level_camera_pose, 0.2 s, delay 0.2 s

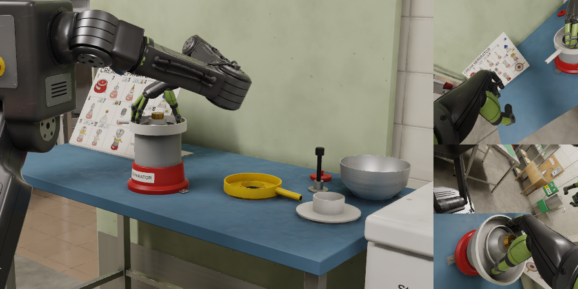R -157 343 1773, -2 100 10, -99 -1 -10, 96, tips 15 -13 123, 21 103 125, 4 104 126, -12 100 122, -28 110 98. L -468 211 1916, 0 100 -1, -72 -1 -70, 25, tips 16 -19 106, 17 -74 107, 7 -43 74, -10 -40 66, -21 -40 59. Base. Camera 524, 0 22 98, 100 -1 0
R461586693498600510401499490096t500500500i500500500m500500500r500500500l500500500 L383553729500600499428499430025t500500500i500500500m500500500r500500500l500500500 B500500500

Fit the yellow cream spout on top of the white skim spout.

R461577693t500499499i500505499m500504499r500508499l500497503
